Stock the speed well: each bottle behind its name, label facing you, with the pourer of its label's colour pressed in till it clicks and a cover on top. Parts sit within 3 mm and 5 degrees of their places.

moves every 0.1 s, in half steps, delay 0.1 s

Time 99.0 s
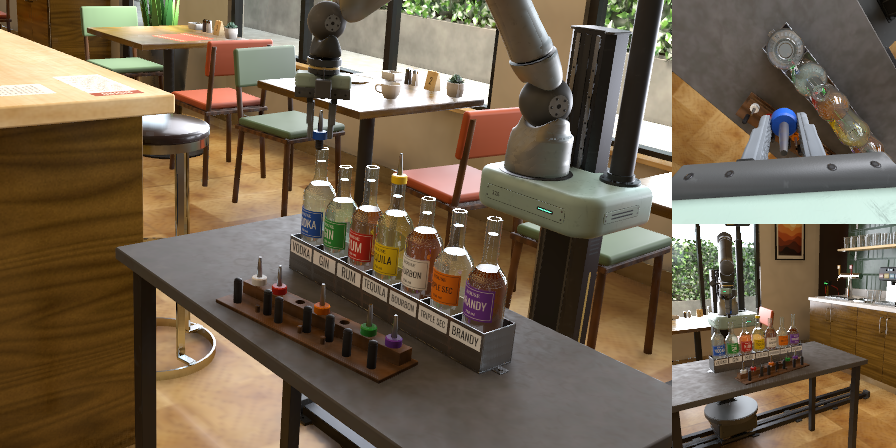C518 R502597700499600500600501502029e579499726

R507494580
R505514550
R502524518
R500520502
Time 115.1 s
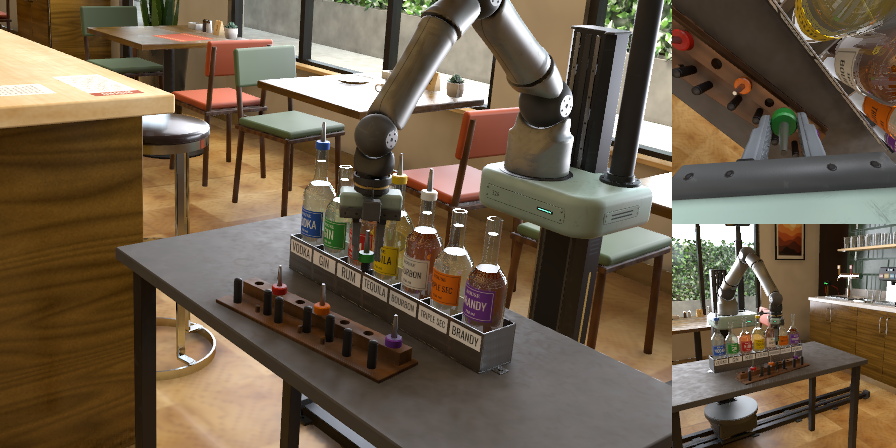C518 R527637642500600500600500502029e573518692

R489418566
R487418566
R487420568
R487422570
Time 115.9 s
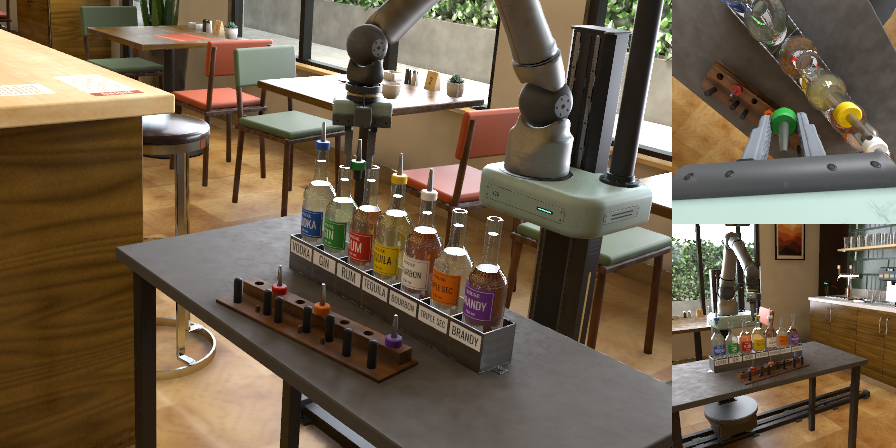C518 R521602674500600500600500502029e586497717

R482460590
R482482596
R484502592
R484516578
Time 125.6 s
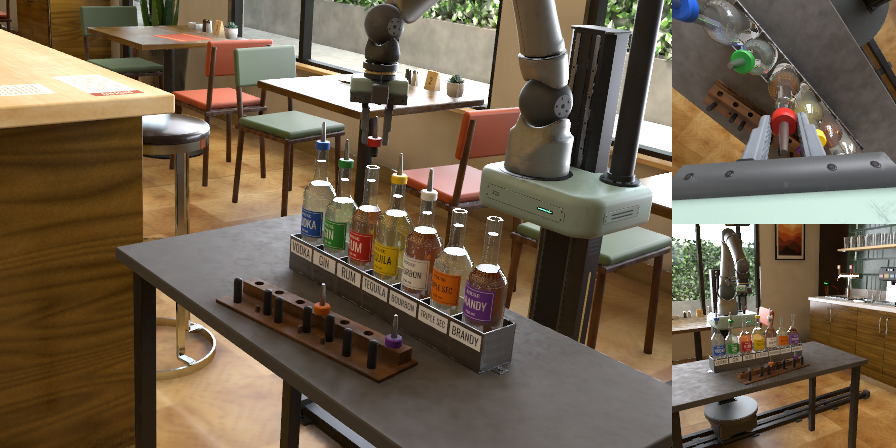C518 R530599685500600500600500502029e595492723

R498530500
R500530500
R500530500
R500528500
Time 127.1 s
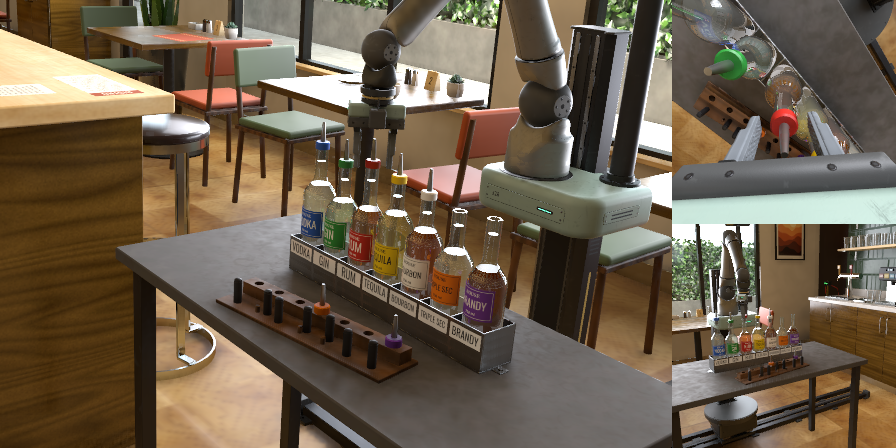C518 R530610685501600500600499503054e590495721

R500484500
R500472500
R500444500
R498430496
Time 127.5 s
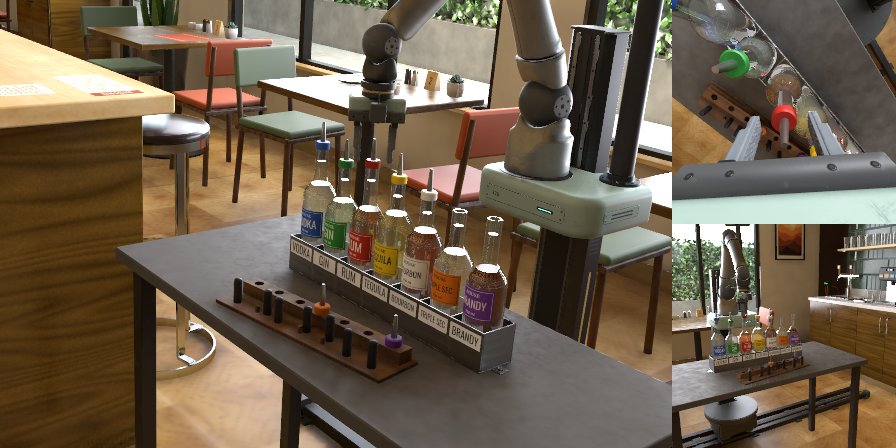C518 R530606685500600500600500503054e592494722

R490462481
R480506462500500500493
R474548448
R474572446
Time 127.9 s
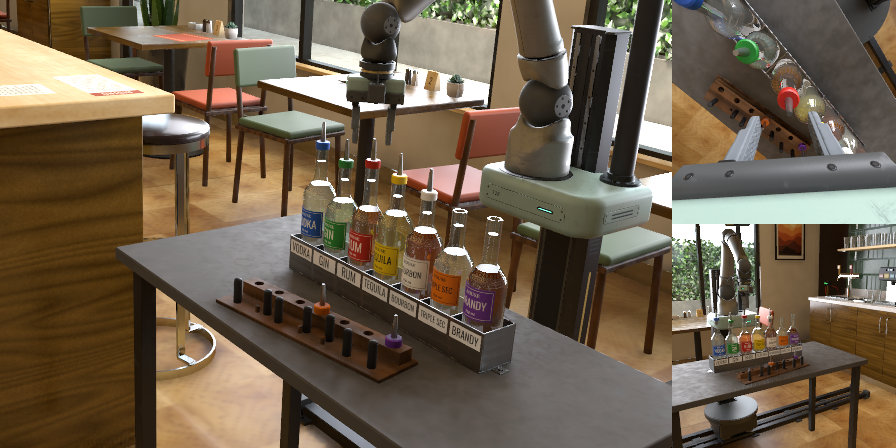C518 R527598680500600500600500503049e593493721

R474582446
R474584446
R474582448
R474582448
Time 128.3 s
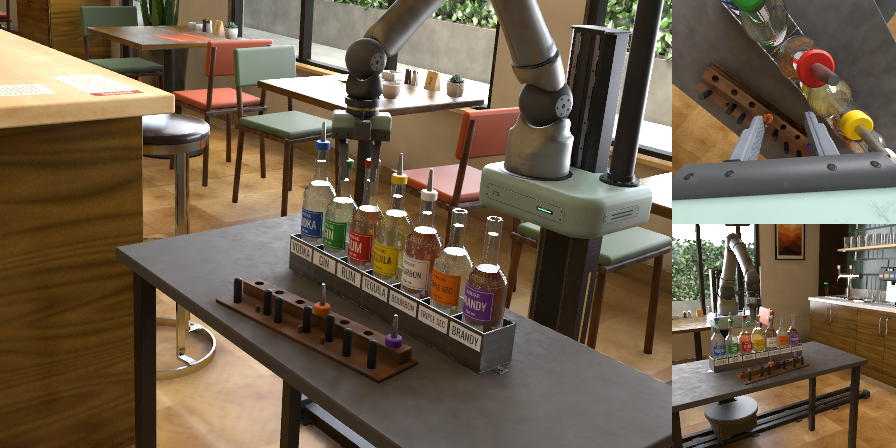C518 R521617667501600500600499503047e577505708

R472582447
R472582447
R474582448
R474580448
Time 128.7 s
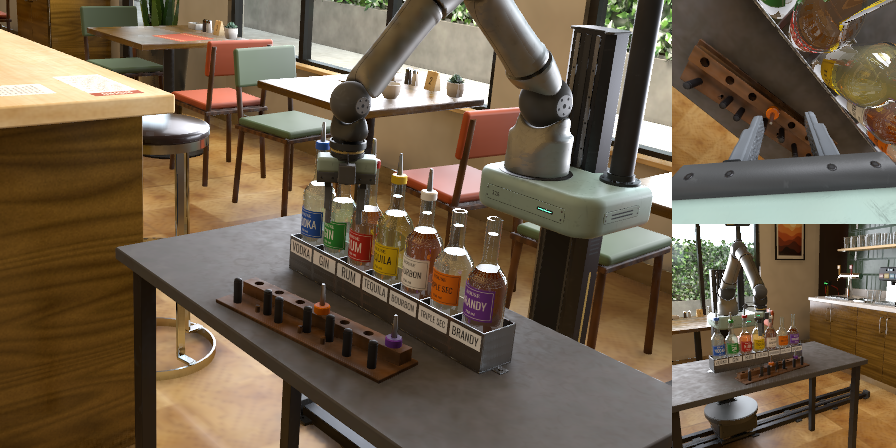C518 R515633657501600500600499503047e569516699

R475576450
R477570456
R484552467
R490530479
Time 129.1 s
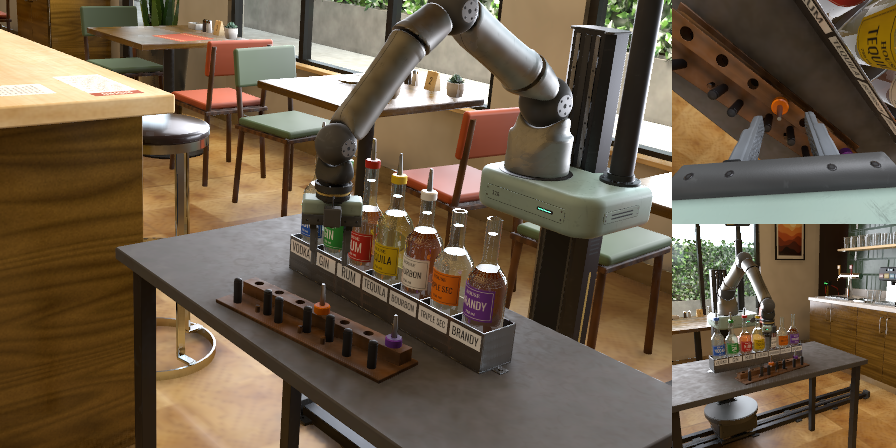C518 R510652645501600500600499503047e561535688

R495512490
hold
hold
hold
R500510502
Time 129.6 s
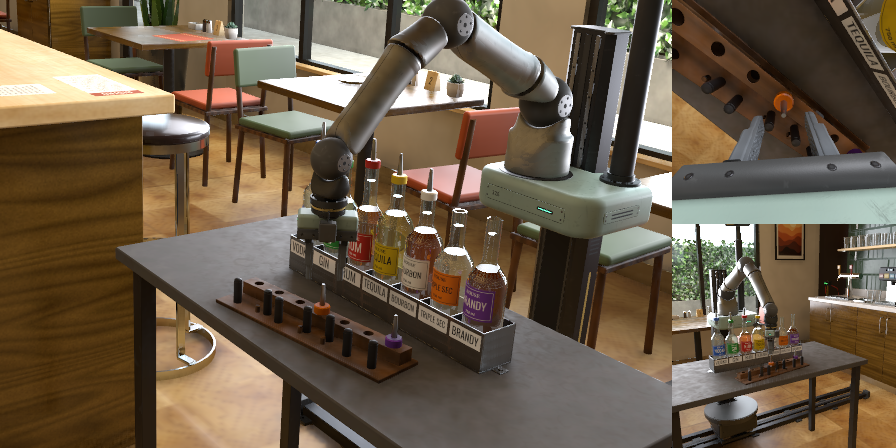C518 R509654643500600500600500503047e560536688

R500522502
R500538500
R498552500e492534485
R498554500
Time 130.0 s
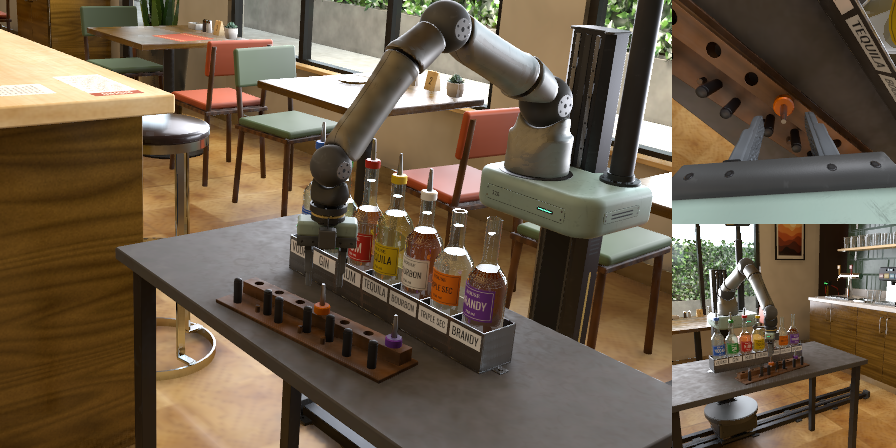C518 R509659643500600500600500503047e559539687

R500548500
R500536500
R500526500
R500512500
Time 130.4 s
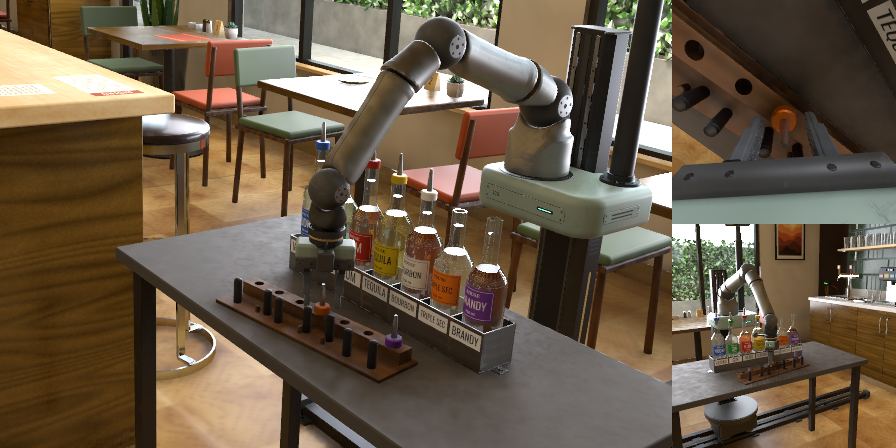C518 R508670643500600500600500503047e557547684

hold
hold
R500500500500500500460
R500500500500500500460
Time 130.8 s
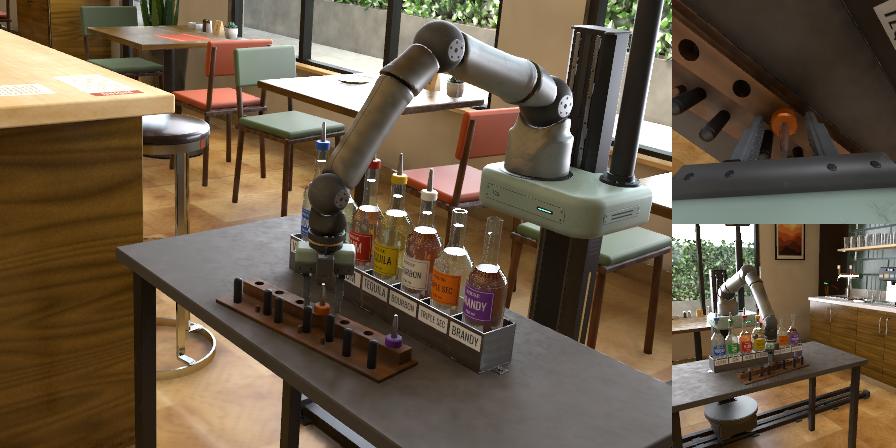C518 R508671643500600500600500503047e557548684

R500500500500500500460
R500500500500500500490
R500500500500500500490
R500500500500500500490
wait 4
R500486500
R502470500
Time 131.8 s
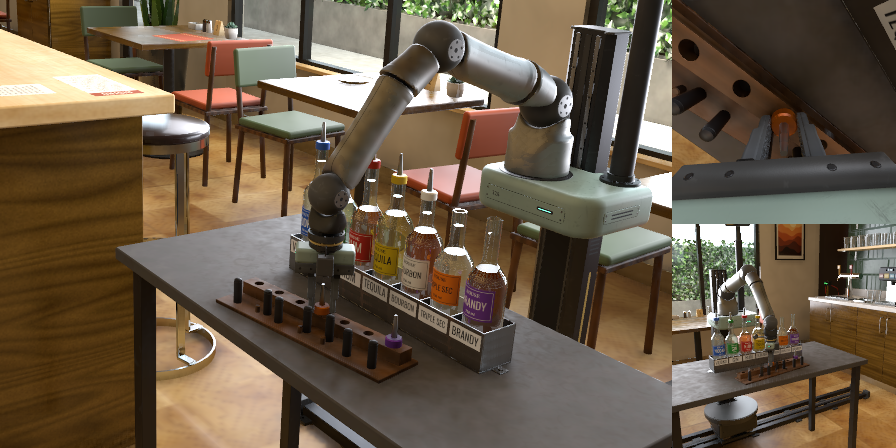C518 R508671643500600500600500503029e557547684

R504448500
R512430499
R532420497
R548418495
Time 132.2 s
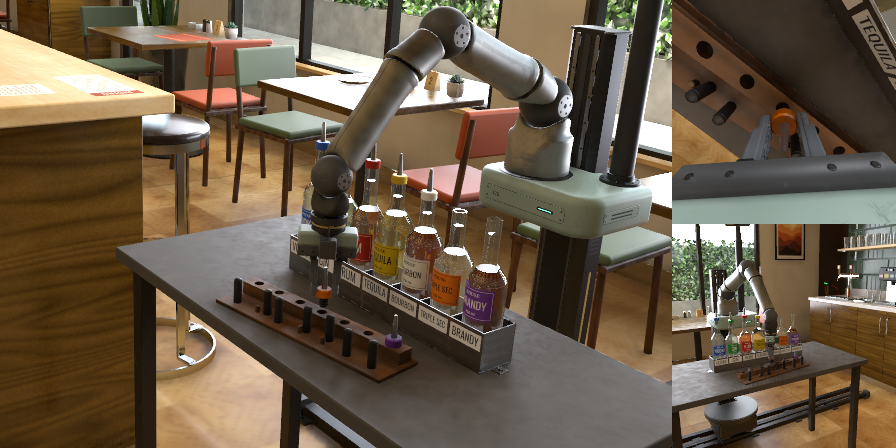C518 R511658643500600500600500502029e562535687

R555416492
R556416494
R558416494
R558416494
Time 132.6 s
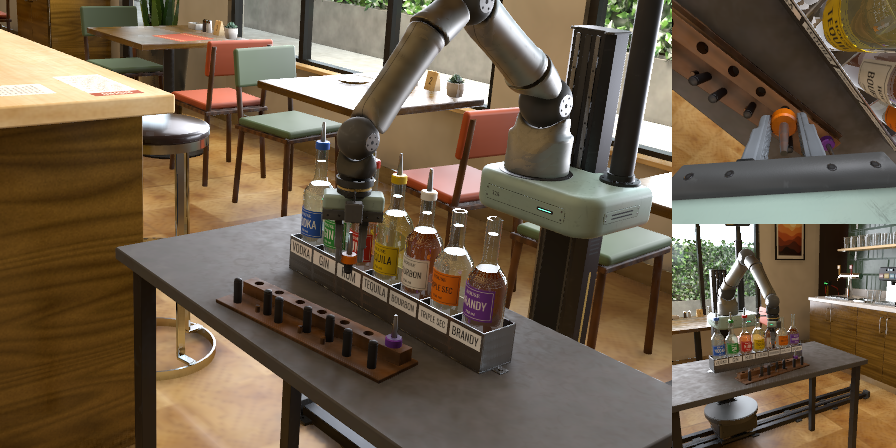C518 R523639642500600500600500503029e573519690

R557416492
R557418492
R560418494
R562420493
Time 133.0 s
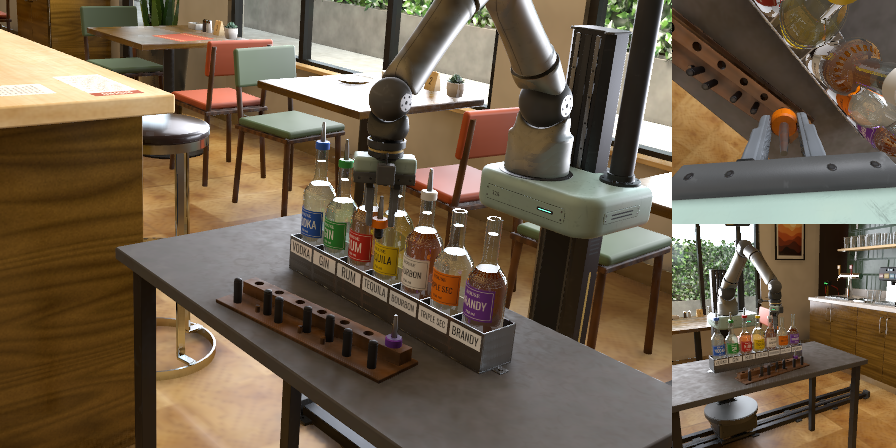C518 R534623640500600500600500503029e583510694

R563422491
R567428491
R576438492
R584452491
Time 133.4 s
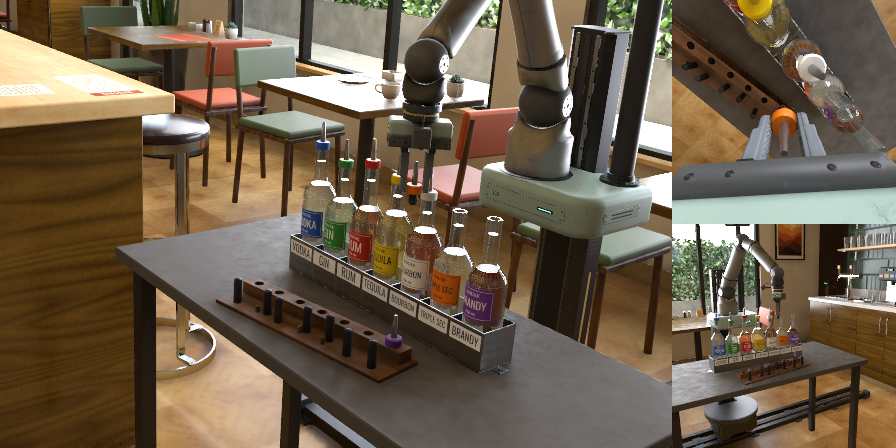C518 R551604638500600500600500503029e597498703

R581474489
R571496490
R544514493
R514524499
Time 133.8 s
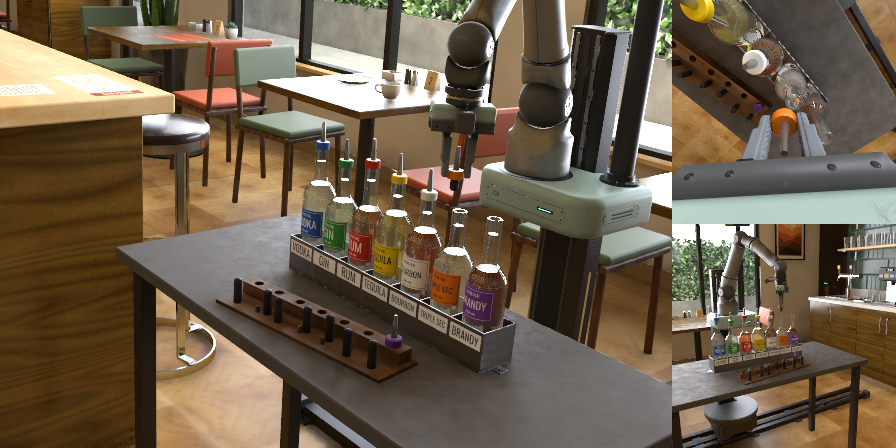C518 R567599636500600500600500503029e604495706

R502518500
R500506500
hold
hold
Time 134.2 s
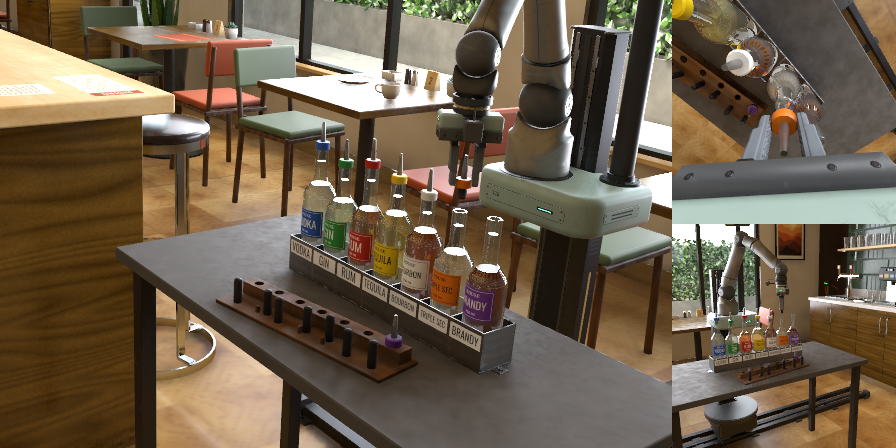C518 R569602636500600500600500503029e604496704

hold
hold
R500510500
R500520500
R502528500
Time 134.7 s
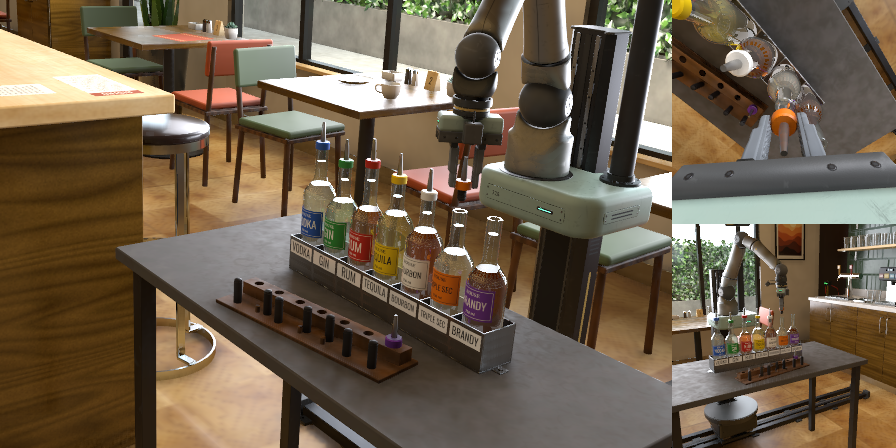C518 R568605636500600500600500503029e603496703

R502530500
R500530500
R500530500
R500528500
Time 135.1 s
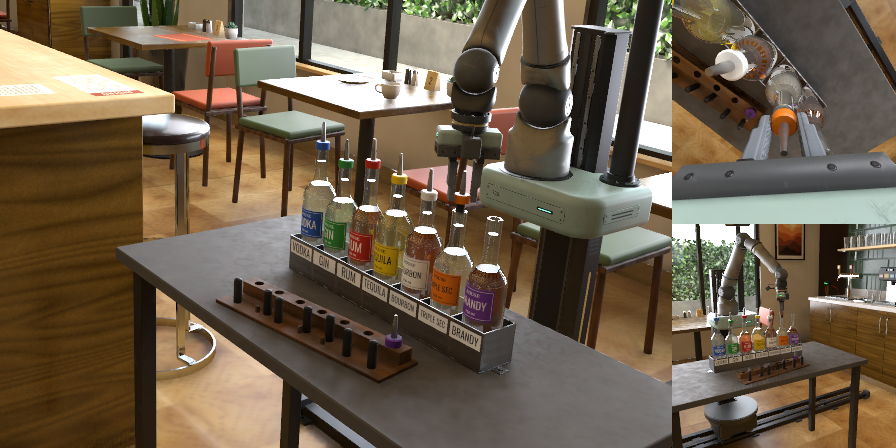C518 R569611636500600500600500503029e602498701

R500526500
R500522500
R500520500
hold
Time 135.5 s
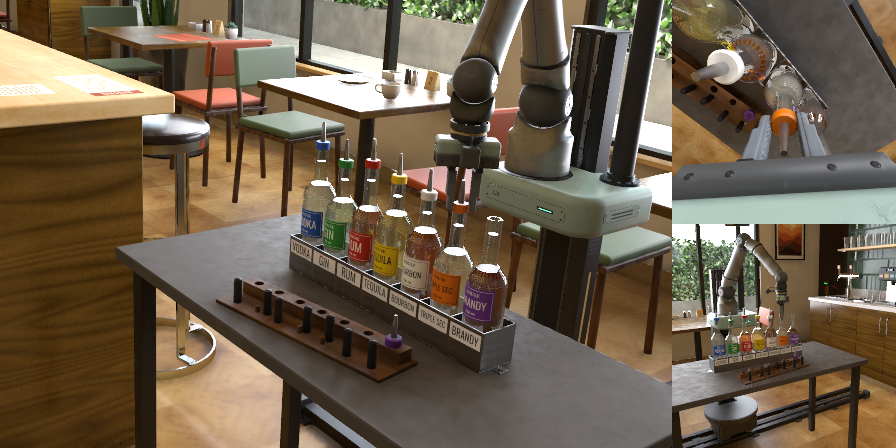C518 R568614636500600500600500503029e600499699

R500522500
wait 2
R500510500500500500519
R502502502500500500525
R500494500
R500490498
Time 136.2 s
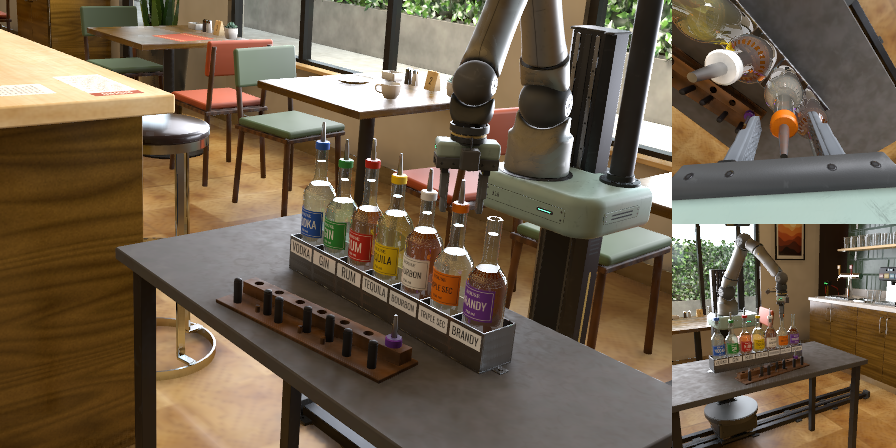C518 R569615636500600500600500503054e600499699

R499492486
R499490474
R499480452
R491478435500500500493e498520462
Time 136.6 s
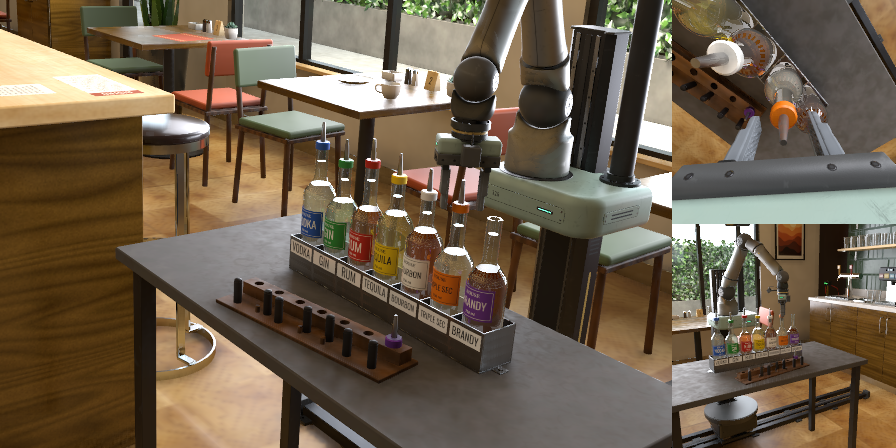C518 R568612632500600500600500503054e600500697

R467500439
R447528453
R440556470
R449578479
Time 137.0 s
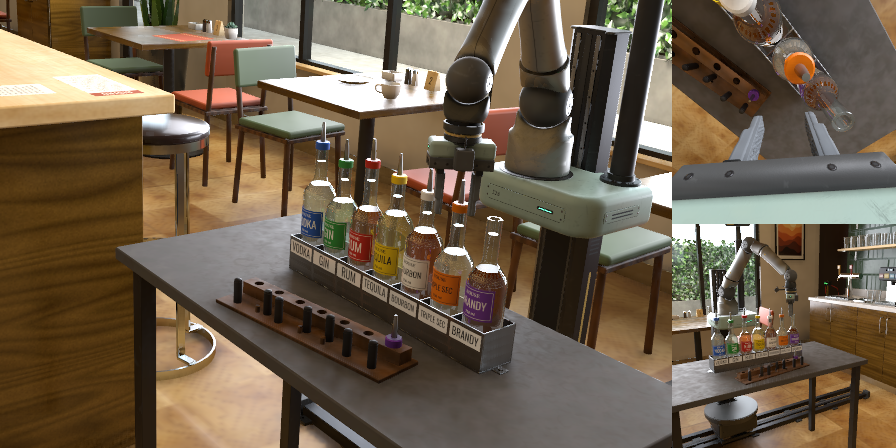C518 R562613621500600500600500503047e597506689

R456588483
R458588484
R460588484
R462588484
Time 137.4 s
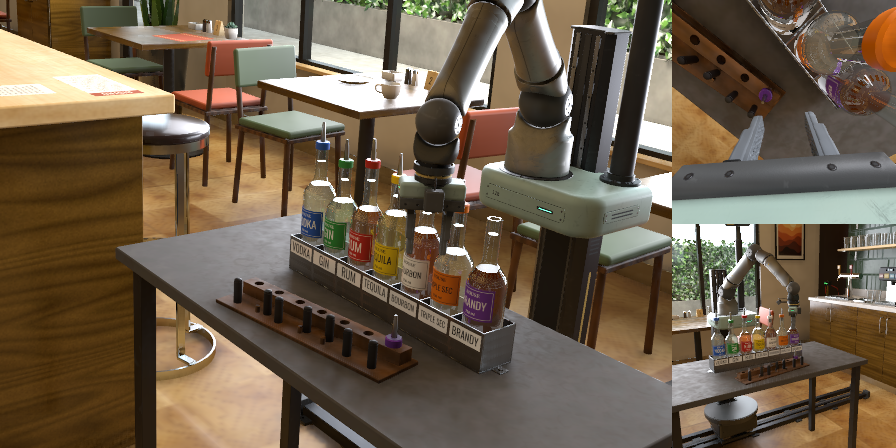C518 R550634616500600500600500503047e585522677

R464586486
R468576487
R477554490
R485534496
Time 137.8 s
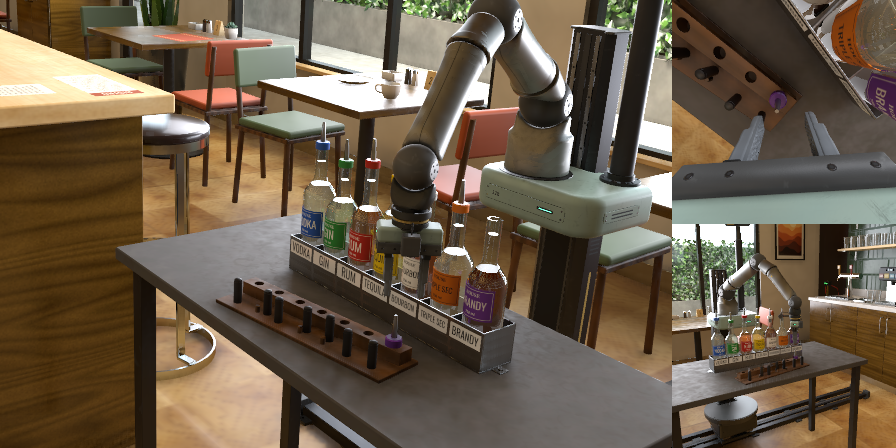C518 R543651613500600500600500503047e578535672

R494514499
hold
R500500500
hold
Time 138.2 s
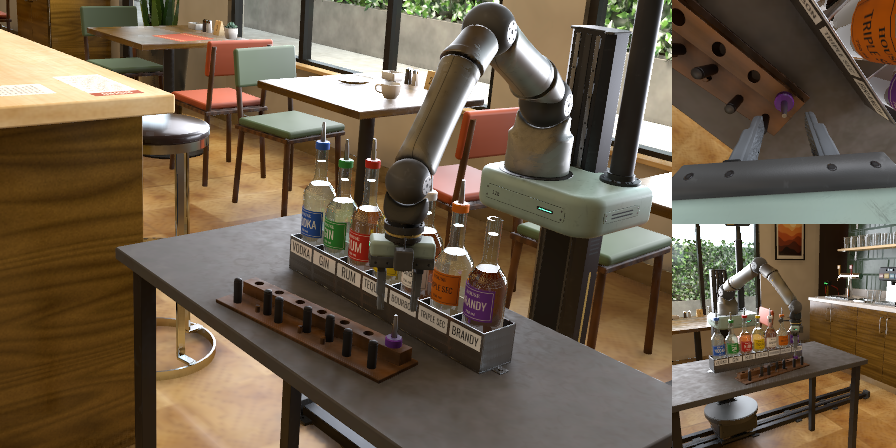C518 R541654612500600500600500503047e578537671

R500502500
R500510500
R500520500
R500538500
R502552500
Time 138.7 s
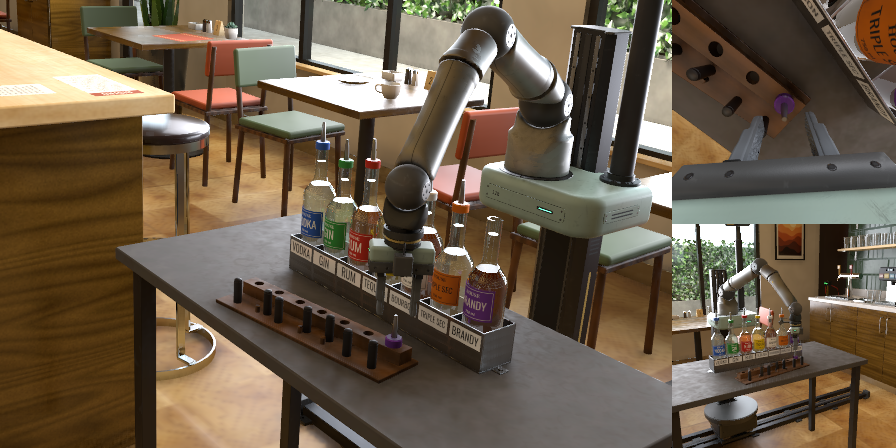C518 R541659612500600500600500503047e577540670

R500556500
R500548500
R500536502
R500526502
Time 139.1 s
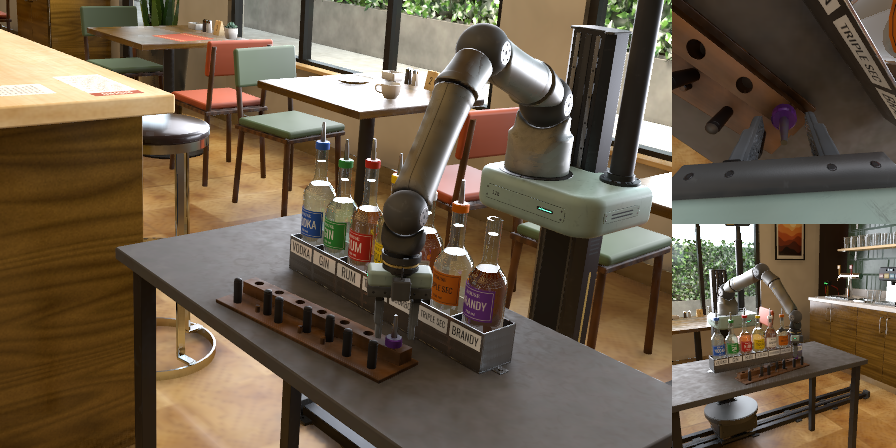C518 R542669612500600500600500503047e575546667

R500512500
hold
hold
R500500500500500500460
R500500500500500500460
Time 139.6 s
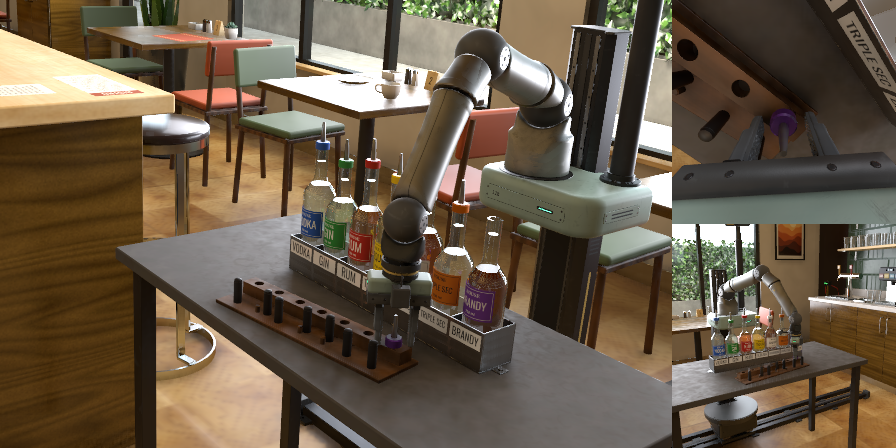C518 R542671613500600500600500503047e575548667

R500500500500500500460
R500500500500500500490
R500500500500500500490
R500500500500500500490
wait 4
R500486500
